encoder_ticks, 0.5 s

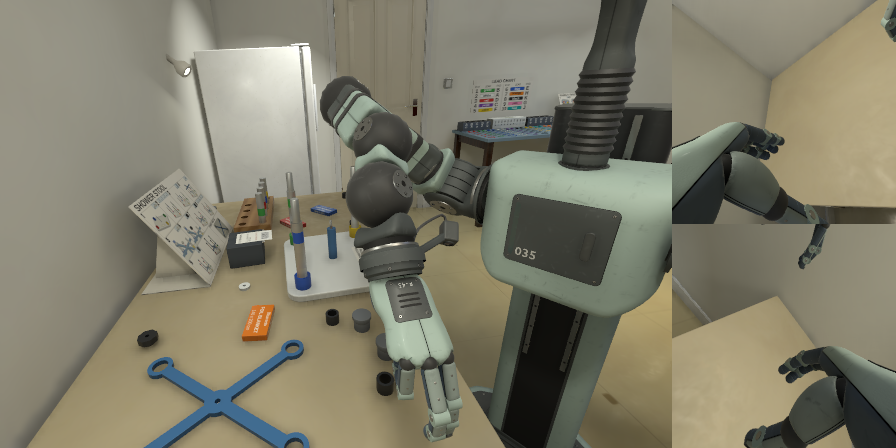R joints 134 25 61 102 34 -20 -56, 498 -7 238, 2 2 -100, 55 84 3, 64, tips 12 1 104, 20 78 105, 5 77 105, -9 33 55. L joints 154 47 57 115 71 -11 -25, 473 236 294, 0 0 -100, -100 0 0, 81, tips 13 10 103, 18 -89 104, 3 -89 105, -11 -90 102. Torso joints 594. Base. Camera 706 113 521, -61 -68 -40, -73 68 -5
3573,2337,2739,3209,2438,1826,1411,64,12,1,104,20,78,105,5,77,105,-9,33,55,3803,2585,2694,3360,2856,1921,1760,81,13,10,103,18,-89,104,3,-89,105,-11,-90,102,594,0,0,2048

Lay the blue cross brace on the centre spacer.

3557,2412,2679,3215,2414,1819,1327,64,12,1,104,20,78,105,5,77,105,-9,34,54,3803,2585,2694,3360,2856,1921,1761,81,13,10,103,18,-89,104,3,-89,105,-11,-90,102,594,0,0,2048
